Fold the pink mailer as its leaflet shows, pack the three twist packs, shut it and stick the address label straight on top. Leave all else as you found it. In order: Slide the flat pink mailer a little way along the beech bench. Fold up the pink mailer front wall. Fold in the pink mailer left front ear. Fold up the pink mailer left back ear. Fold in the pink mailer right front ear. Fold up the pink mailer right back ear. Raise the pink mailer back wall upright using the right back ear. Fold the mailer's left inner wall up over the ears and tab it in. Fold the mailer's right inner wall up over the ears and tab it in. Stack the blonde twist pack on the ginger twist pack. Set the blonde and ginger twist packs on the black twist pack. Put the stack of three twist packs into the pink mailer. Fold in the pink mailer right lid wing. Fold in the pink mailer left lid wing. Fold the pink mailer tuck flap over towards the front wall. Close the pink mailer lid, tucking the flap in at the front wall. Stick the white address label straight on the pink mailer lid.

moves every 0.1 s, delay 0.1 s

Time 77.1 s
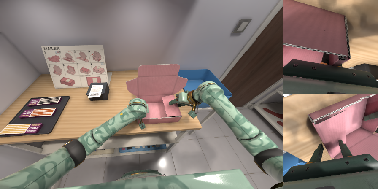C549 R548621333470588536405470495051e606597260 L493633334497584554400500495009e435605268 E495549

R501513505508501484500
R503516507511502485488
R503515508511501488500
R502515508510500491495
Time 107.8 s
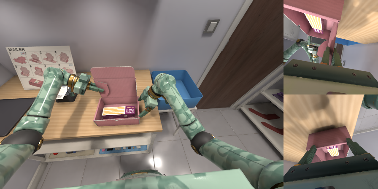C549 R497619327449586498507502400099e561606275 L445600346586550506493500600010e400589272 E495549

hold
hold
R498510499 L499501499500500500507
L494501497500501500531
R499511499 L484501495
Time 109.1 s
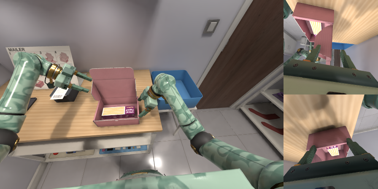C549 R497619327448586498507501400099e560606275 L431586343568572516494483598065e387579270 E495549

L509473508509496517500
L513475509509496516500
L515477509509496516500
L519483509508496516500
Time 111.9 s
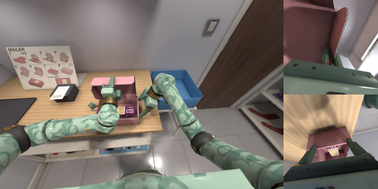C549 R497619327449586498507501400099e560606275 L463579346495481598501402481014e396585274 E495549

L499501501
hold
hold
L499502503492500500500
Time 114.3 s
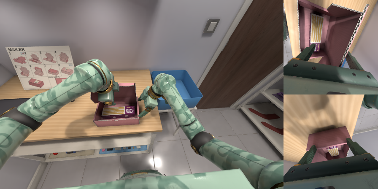C549 R497619327449586498507501400100e560606275 L464591327498591542496457590097e401570287 E495549

L500504478480499498500
L501503480481500498500
L501503481480500499500
L501504482480500499500
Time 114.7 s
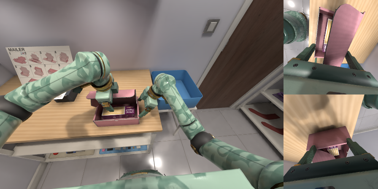C549 R497619327449586498507501400100e560606275 L465593318499599516495484599097e400561290 E495549

L501505482481500498500
L501509482481500498500
L501511483482500499500e503504501
L501508489488500499500
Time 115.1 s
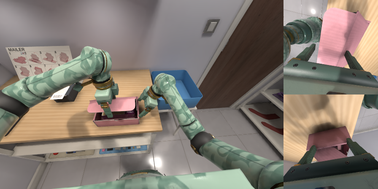C549 R497619327449586498507501400100e560606275 L465596311500599488495512599097e400560291 E495549

L500504496
hold
hold
L499502506502500501494
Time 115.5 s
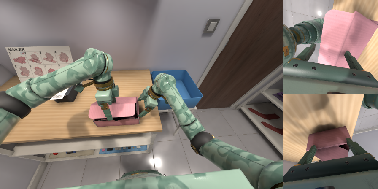C549 R497618327449586498507501400100e560606275 L465596309501599485495515599097e400561290 E495549

L499504511504500501471
L499504511508500500500
L499504509512500500495
L498507507515500501500
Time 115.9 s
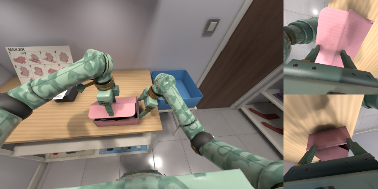C549 R497618327449586498507501400100e560606275 L465598313500600496495504600063e400563290 E495549

L499509505517500502500
L499512504518500502500e498522489
L499513505519500501500
L499513507519500501500
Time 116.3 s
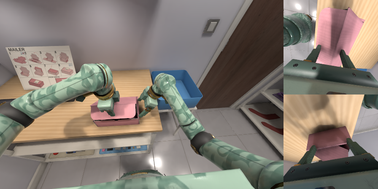C549 R497619327449586498507501400100e560606275 L465602315499597522495478597063e399571285 E495549

L499512509519500501492
L499511510519500501500
L499510510518500502490e503529481
L499508508517500502491e503526481
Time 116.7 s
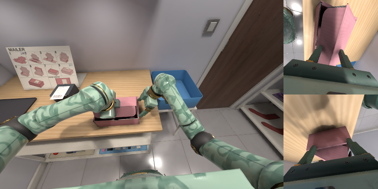C549 R497619327449586498507501400100e560606275 L465606318497588548495452588046e400583278 E495549

L499508505514500501497
L500509500508500500500
L500511497501500500500
L500512494493500500500
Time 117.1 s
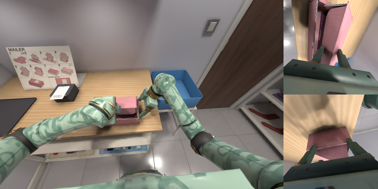C549 R497619327449586498507501400100e560606275 L465609318497581558496442581044e399588273 E495549

L500512493488500499514
L500514490488500499500
L500515487491500500508
L501519487493500500500
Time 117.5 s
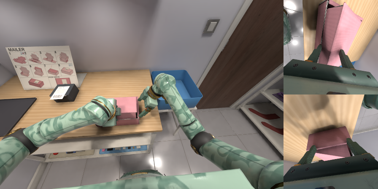C549 R497619327449586497507501400100e560606275 L465615313497589546495454589066e399588273 E495549

L500521490
L500520494
L500516497
L500510498
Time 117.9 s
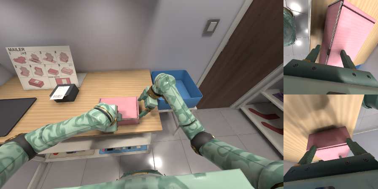C549 R497619327449586498507501400100e560606275 L465622311497590543495457590066e399592269 E495549

L500504499499500500500
hold
hold
L495486503501500500500
L490470508505500500494
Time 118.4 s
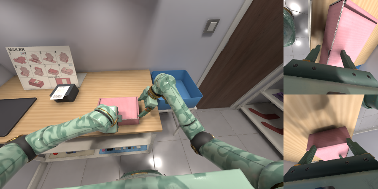C549 R497619327449586498507501400100e560606275 L465622310497590544495456590066e398591269 E495549

L484469518515500500500
L479480525523500501490
L476485528527500502500
L476485529528500502491
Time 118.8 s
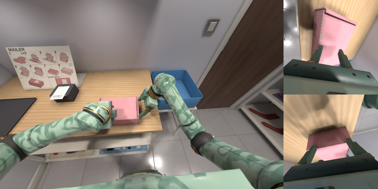C549 R497619327449586498507501400100e560606275 L458611318497576565495435576051e391588265 E495549

L476485527529500502500
L475485524529500502490
L473486521528500502500
L470486518525501502494
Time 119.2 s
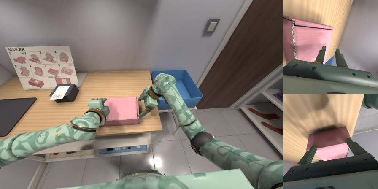C549 R497619327449586498507501400100e560606275 L448604329494544590497410544032e381582257 E495549

L461489514516501502500
L453492511e471464479
L448493507500500500500
L447495503
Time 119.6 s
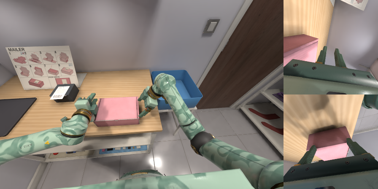C549 R497619327449586498507501400100e560606275 L430600335494526596499403526026e369569248 E495549

L446496501
L447496501
L447496500499500500500
L447496500
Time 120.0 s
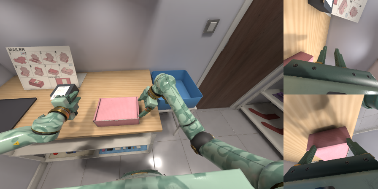C549 R497619327449586498507501400100e560606275 L405598335495527596499404527026e362554235 E495549

L447496500499499500500
L447496501
L447495501
L447496500499500500500
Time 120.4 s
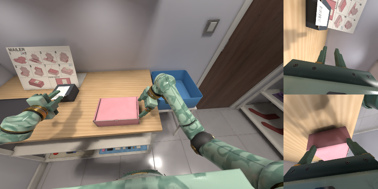C549 R497619327449586498507501400100e560606275 L385596336494528596499404528026e360544226 E495549

L446496500
L450496500
L469498500499499500500
L489500500
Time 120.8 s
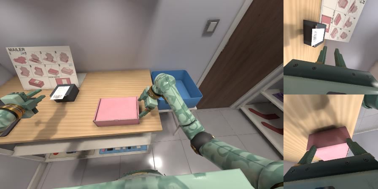C549 R497619327449586498507501400100e560606275 L364594335494529596499404529026e360540222 E495549

hold
L500500501500500500500
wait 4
L500501502
L500502503
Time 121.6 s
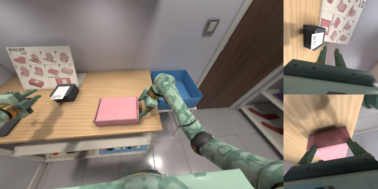C549 R497619327449586498507501400100e560606275 L363594335493529595498404529026e360540222 E495549

hold
hold
hold
L503520502505500500500
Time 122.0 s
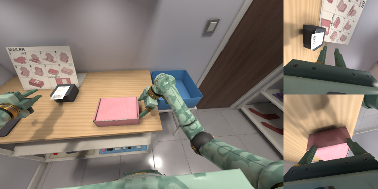C549 R497619327449586498507501400100e560606275 L363594336493529595498404529026e360540223 E495549

L506540502509500500500
L509548503511501500500
L509546504512501501500
L507535511511501501500e509537526
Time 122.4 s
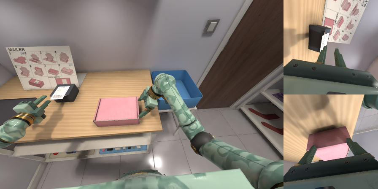C549 R497619327449586498507501400100e560606275 L366612337494514599499401514026e361555231 E495549

L502522520509500501500
L499510525506499501500
L498504522502499500500
L498500514
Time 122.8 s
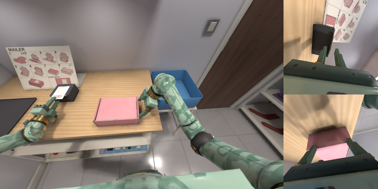C549 R497619327449586498507501400100e560606275 L367618346494504600500400504026e365565240 E495549

hold
hold
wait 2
L500501501500500500474
hold
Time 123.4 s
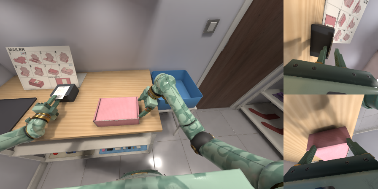C549 R497619327449586498507501400100e560606275 L366618347494505600499400505026e366565241 E495549

L500500501
hold
hold
hold
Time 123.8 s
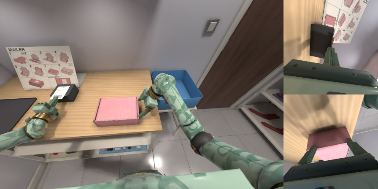C549 R497619327449586498507501400100e560606275 L366618347494504600500400504000e366565241 E495549

hold
hold
L499502500
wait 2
L502491495500500500500
L507481490501500500500
L521477483
